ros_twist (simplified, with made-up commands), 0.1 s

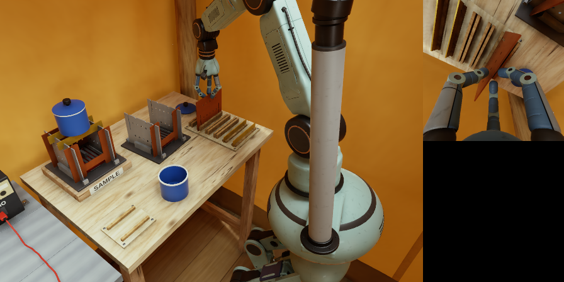R 394 -251 132, -3 0 -100, 97 -23 -3, 20, tips 0 -18 147, 15 9 146, -16 9 146. Base. Camera -66 743 730, 33 -73 -60, -91 -41 0

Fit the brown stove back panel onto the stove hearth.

twist: {linear: {x: 0.000, y: 0.000, z: 0.000}, angular: {x: 0.00, y: 0.00, z: 0.00}}
gripper: {position: 0.011}
thumb: {thumb_x: 0.000, thumb_y: 0.000, thumb_z: 0.000}
index: {index_x: 0.000, index_y: 0.000, index_z: 0.000}
middle: {middle_x: 0.000, middle_y: 0.000, middle_z: 0.000}
cmd_vel: {linear: {x: 0.000, y: 0.000}, angular: {z: 0.00}}
